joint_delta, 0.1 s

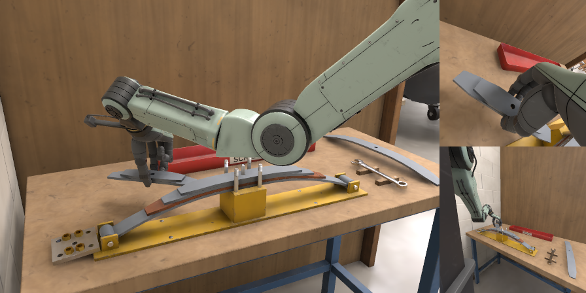R joints -11 39 62 -37 -96 76, 744 5 94, -4 -2 -100, 31 -95 0, 39, tips 19 27 149, 31 84 150, 8 85 150, -14 51 68. Torso joints 734. Base. Camera 85 653 516, 53 -77 -35, -82 -57 0

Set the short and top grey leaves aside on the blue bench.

R500495447503549537485t502528492i498483496m499485495r500499501 B500500500
